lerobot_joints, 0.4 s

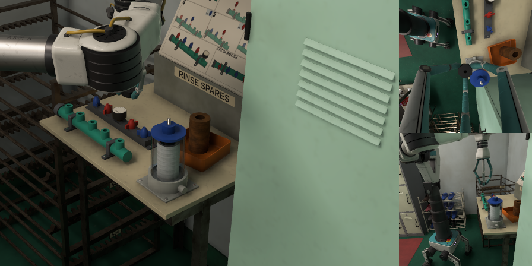R joints 95 38 -84 100 -87 98 -100, 490 -90 247, 0 0 -100, 95 -31 0, 30, tips 0 -22 199, 17 11 199, -20 11 199. Torso joints 362. Base. Camera 63 -1421 951, 36 78 -50, 92 -40 5
{"j1.pos": 94.7, "j2.pos": 38.0, "j3.pos": -83.5, "j4.pos": 100.0, "j5.pos": -86.8, "j6.pos": 97.6, "j7.pos": -99.9, "grip.pos": 17, "thumb_x.pos": 0.0, "thumb_y.pos": -21.7, "thumb_z.pos": 198.7, "index_x.pos": 17.4, "index_y.pos": 10.5, "index_z.pos": 199.0, "middle_x.pos": -19.6, "middle_y.pos": 11.2, "middle_z.pos": 199.2, "t1.pos": 362.5, "forward.pos": 0.0, "left.pos": 0.0, "turn_left.pos": 0.0}

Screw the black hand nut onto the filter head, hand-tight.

{"j1.pos": 97.7, "j2.pos": 39.1, "j3.pos": -81.2, "j4.pos": 89.6, "j5.pos": -85.8, "j6.pos": 102.6, "j7.pos": -139.2, "grip.pos": 9, "thumb_x.pos": 0.0, "thumb_y.pos": -7.6, "thumb_z.pos": 194.6, "index_x.pos": -3.1, "index_y.pos": 0.2, "index_z.pos": 192.0, "middle_x.pos": 1.5, "middle_y.pos": -1.4, "middle_z.pos": 191.4, "t1.pos": 362.5, "forward.pos": -0.1, "left.pos": 0.1, "turn_left.pos": 0.0}
